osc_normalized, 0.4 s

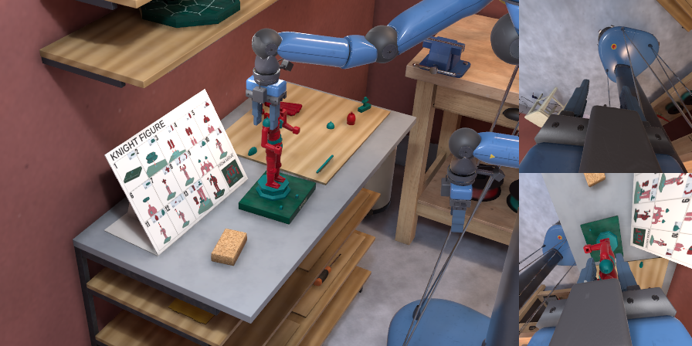R 648 80 1144, 0 1 -100, 95 -31 0, 38. L 133 217 997, -7 0 -100, 0 -100 0, 58. Base. Camera 356 1778 2170, 15 -81 -57, -98 -18 1

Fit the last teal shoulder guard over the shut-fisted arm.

[0.104, 0.071, 0.185, 0.070, -0.221, 0.051, 0.19, 0.000, 0.000, 0.000, 0.000, 0.000, 0.000, -0.24, 0.000, 0.000, 0.000]
